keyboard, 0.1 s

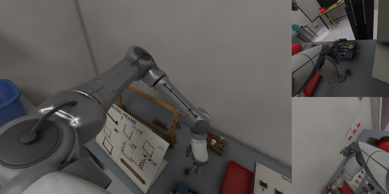R 639 225 -43, -21 42 88, 91 42 1, 104, tips 9 -10 133, 25 112 135, 7 113 135, -11 113 131. L 205 638 253, -8 99 8, -13 -9 99, 44, tips 14 -20 134, 26 -81 135, 7 -81 135, -11 -43 71. Base. Head 37 42. Camera 747, 0 66 75, 100 0 0

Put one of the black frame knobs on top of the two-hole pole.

L> d2 f13 s2 k1 e2 l1
